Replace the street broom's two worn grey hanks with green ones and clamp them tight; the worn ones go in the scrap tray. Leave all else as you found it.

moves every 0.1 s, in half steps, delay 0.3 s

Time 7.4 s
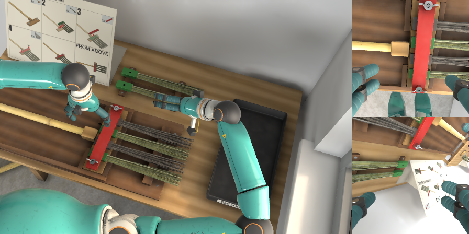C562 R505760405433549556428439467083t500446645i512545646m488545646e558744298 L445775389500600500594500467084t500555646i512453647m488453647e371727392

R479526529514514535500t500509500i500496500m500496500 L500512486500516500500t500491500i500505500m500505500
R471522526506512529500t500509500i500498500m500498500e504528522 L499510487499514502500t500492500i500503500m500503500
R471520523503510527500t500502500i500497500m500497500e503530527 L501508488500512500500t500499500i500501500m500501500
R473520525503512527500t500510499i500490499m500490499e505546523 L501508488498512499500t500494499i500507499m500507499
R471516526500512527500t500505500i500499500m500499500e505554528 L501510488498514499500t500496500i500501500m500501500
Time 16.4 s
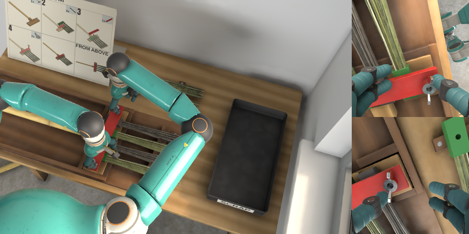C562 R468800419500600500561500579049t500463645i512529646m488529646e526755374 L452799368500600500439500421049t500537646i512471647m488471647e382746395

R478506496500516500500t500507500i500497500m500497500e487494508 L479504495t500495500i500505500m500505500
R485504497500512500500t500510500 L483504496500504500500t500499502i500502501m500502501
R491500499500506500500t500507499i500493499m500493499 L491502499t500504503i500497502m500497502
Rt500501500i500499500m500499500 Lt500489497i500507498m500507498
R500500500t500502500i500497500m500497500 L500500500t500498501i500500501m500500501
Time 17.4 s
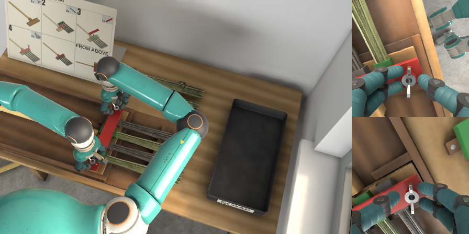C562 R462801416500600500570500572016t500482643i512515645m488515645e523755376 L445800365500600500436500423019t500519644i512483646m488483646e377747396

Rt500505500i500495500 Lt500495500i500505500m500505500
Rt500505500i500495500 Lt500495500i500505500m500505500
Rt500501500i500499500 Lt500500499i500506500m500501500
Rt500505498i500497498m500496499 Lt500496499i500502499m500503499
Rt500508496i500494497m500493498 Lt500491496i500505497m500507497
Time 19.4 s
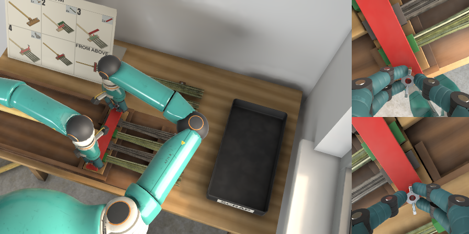C562 R462799416500600500429500570008t500487645i512510646m488515646e523756376 L446798365500600500571500430008t500513645i512490646m488486647e377738394

R493486500500496500500 L493486503500496500500
R480476503500488500500 L484474508500488500500
R454482506500470500500e463480520 L459482520500470500500
R429498510500454500500e445480529 L432500533500452500500
R411512515500442500500e428490535 L418514539500442500500
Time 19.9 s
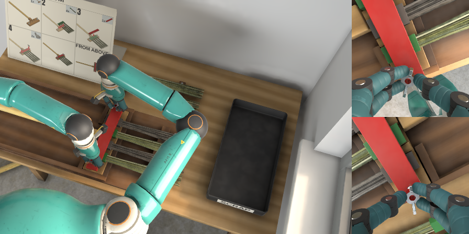C562 R461796417500600500426500567008t500487645i512510646m488515646e522755377 L445795366500600500574500433007t500512645i512490646m488486647e375737394

R408522515500440500500 L416522541500440500500
R430544512501454498500 L436544531500452500500
R457566506500470500500 L459566520500470500500
R482564502502486501500 L481562509499486502500e485526504
R494546501502496501500 L495546504
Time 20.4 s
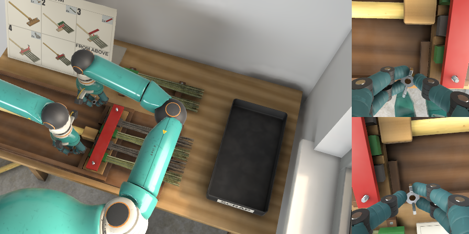C562 R440801420501600500404501526008t500487645i512510646m488515646e504754385 L426800375500600500597500474007t500512645i512490646m488486647e354738396

R500530500 L500530500
R500520500 L500520500
R500510500 L500510500
Lt500489495m500514494
L501500498
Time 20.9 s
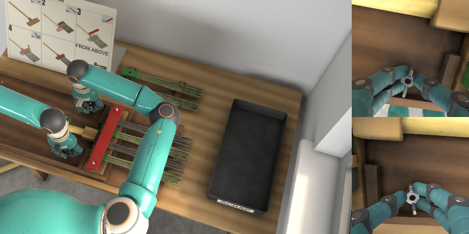C562 R437813420500600500402500520008t500487645i512510646m488515646e503761386 L424812377500600499598500480007t500512645i512490646m488486647e352744397

hold
Rt500505498i500495498m500495498 Lt500492497i500504499m500510496
Rt500502499i500498499m500498499 Lt500497499i500501500m500504499
Rt500499500i500501500m500501500 Lt500501500i500499500m500499500
Rt500498500i500502500m500502500 Lt500502500i500498500m500498500
Rt500497500i500504500m500504500 Lt500503500i500496500m500497500
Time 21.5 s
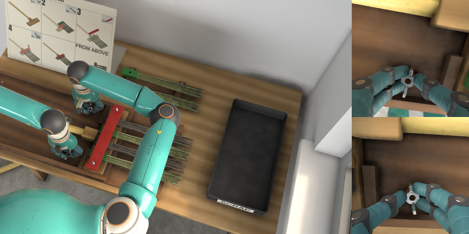C562 R437813420500600500402500520009t500486645i512510646m488515646e503761386 L424812376500600499598500480008t500513645i512490646m488486647e352744397

Rt500496500i500505500m500504500 Lt500504500i500495500m500496500
Rt500494500i500510500m500506500 Lt500508499i500490500m500493499
Ri500508500m500503500 Lt500506500m500495499
Rt500496500
Li500497501m500499500
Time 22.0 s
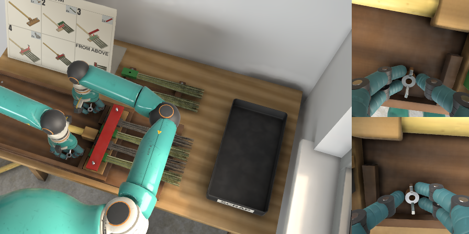C562 R437813420500600500402500520019t500481645i512516646m488520646e503761386 L424812376500600499598500480018t500518645i512485646m488481647e352744397

R500498500 L500498500t500501500
R500478500 L500490500
R502450501500502500500 L500480500
R509416504500514500500 L500466500m500501500
R524402507500532500500e506440495 L500454500
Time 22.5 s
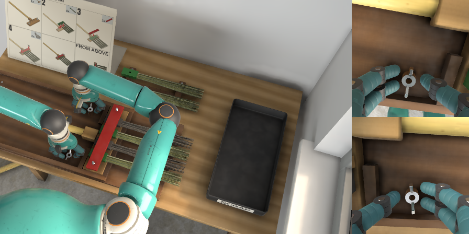C562 R438811420500600500402500520027t500478645i512521646m488521646e503760386 L424811376500600499598500480027t500522645i512478647m488478646e352744397

R544424517500562500500 L503444502
R564460524497590500500 L508440503
R573486528497602500500 L520446510502502501500
R576492525500604500500 L536456518500504503500
R586494503500602500500e560492471 L548476522501506506500
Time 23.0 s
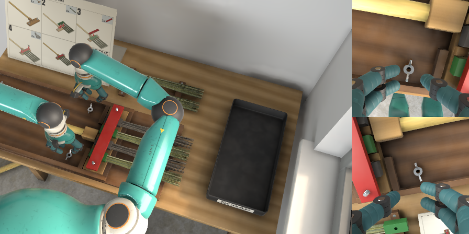C562 R446792424500600500420500560027t500478645i512521646m488521646e507750384 L424799377500600500598500480027t500522645i512478647m488479646e352737395

R595496474500598500500e581492455 L557492526502506504500
R594500437500576500500e596492438 L562502527502506504500
R586500407500554500500e599490423 L561504529502506504500
R582502392498540499500e596486411 L559504528502508504500
R578502388498532499500 L557504526502508504500
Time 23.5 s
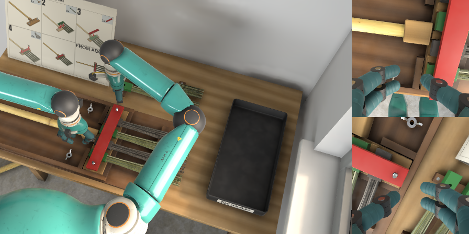C562 R469791420500600501494499600027t500478645i512522646m488521646e526748373 L437793383496600501597504475027t500522645i512478647m488479646e365735395

R572504392497526500500 L550504523502506504500
R567502400499524502500 L542502520502504504500
R550502423497518500500 L531502515
R532502449498512499500 L520502510502502501500
R515502476 L508500506
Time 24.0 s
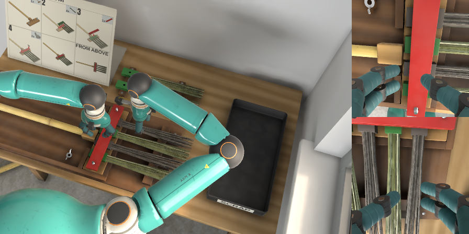C562 R489792391500600501524499597027t500478645i512522646m488521646e548744346 L451794389492600502595508470027t500522645i512478647m488479646e381736393

hold
R500500500 L500500500
hold
L500502500t500505500i500496500m500495500
L500512500t500508500i500493500m500492500
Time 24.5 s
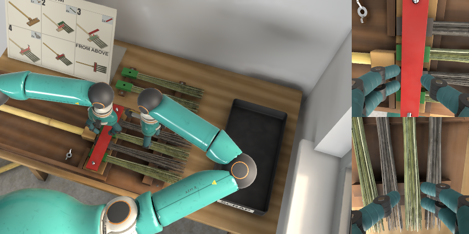C562 R493792384500600500530500596027t500478645i512522646m488521646e551742338 L454794390492600502595509469027t500522645i512478647m488479646e384736392

L500522500
L501530498
L501532498500498500500
L498530499
L498524499
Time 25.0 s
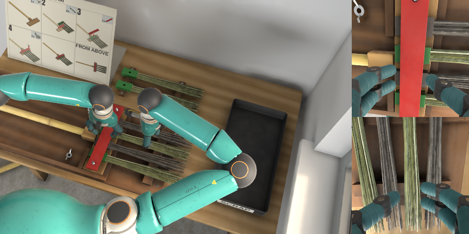C562 R493792384500600500529500596027t500478645i512522646m488521646e551742338 L454798390492600502595509469041t500530645i512472647m488471646e384738393

L500520500
L500518500e497502500
L500512500
hold
hold
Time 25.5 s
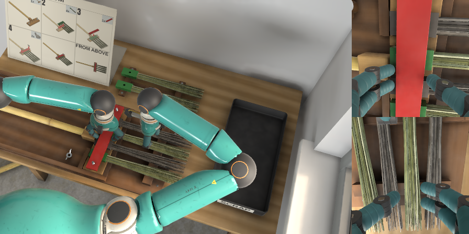C562 R493792384500600500529500596027t500478645i512522646m488521646e551742338 L454805390492600502595509470042t500530645i512471647m488471646e384741393

L500502500t500496500i500504500m500504500
L500500500i500505500
Lt500496500m500505500
Lt500496500i500505500m500505500
L500498500t500501500i500502500m500499500
L500496500t500495499i500504499m500504499
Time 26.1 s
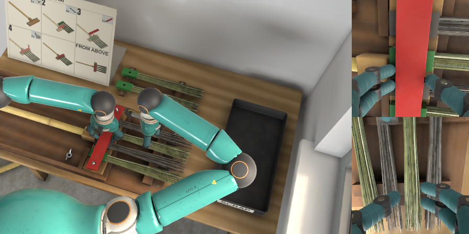C562 R493792384500600500529500596027t500478645i512522646m488521646e551742338 L454805390491600503595509470036t500527645i512474647m488474647e384741393

L500488500t500488496i500509497m500509497
L500478500t500483494i500512496m500513496
L499474502t500484495m500512497
L496474502i500512497m500512497
L484472506
L463472510
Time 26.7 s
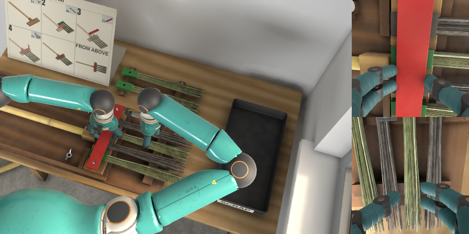C562 R493792384500600500529500596027t500478645i512522646m488521646e551742338 L454801390492600502595509470033t500525645i512475646m488475646e384739393

L436482518
R496500499 L415494525
R478504499 L406500528
R457508499 L406500528
R429514496 L406502528
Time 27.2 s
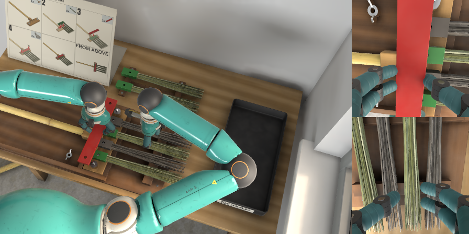C562 R493792384500600500530500596027t500478645i512522646m488521646e551742339 L444796393492600503595509470033t500525645i512475646m488475646e371736395

R407518495 L409500528
R400520495499502502500e444514588 L426500521e429496489
R406520494e440510580 L450500516
R425514495 L475500507
R448510497 L492500501
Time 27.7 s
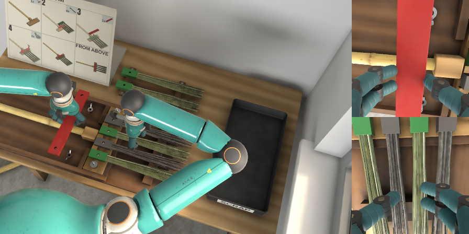C562 R477795384501600500529500596027t500478645i512522646m488521646e543746356 L419796401492600503595508470033t500525645i512475646m488475646e348737394

R474506499
hold
hold
hold
R510516497
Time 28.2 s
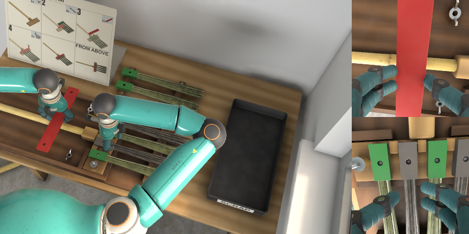C562 R462798383500600500530500595027t500478645i512522646m488521646e534747366 L414796403492600503595509470033t500525645i512475646m488475646e345737394

R516530494
R517538497500498500500
R511536498
R506532499
R501526498
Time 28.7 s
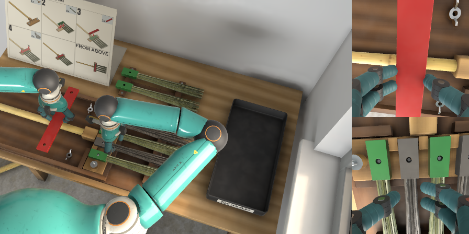C562 R464802382500600500530500595027t500478645i512522646m488521646e537750364 L415796402492600503595509470033t500525645i512475646m488475646e345737394

R500516500
hold
Rm500501501
Ri500501501
Rt500503501i500497501m500498501
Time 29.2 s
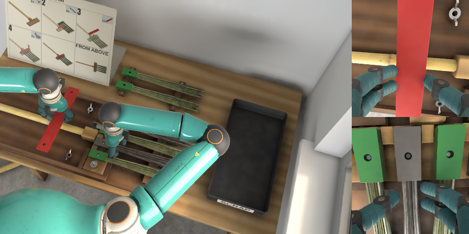C562 R465809382500600500529500596026t500478645i512521646m488520646e537753364 L415796402492600503595509470033t500525645i512475646m488475646e345737394

Rt500504500i500496500m500496500
Rt500504500i500495500m500495500
R500500500t500505500i500494500m500495500
Rt500501500i500499500m500499500
Rt500510496i500493497m500493497
Rt500518492i500487494m500487494
Rt500524488i500482492m500482492
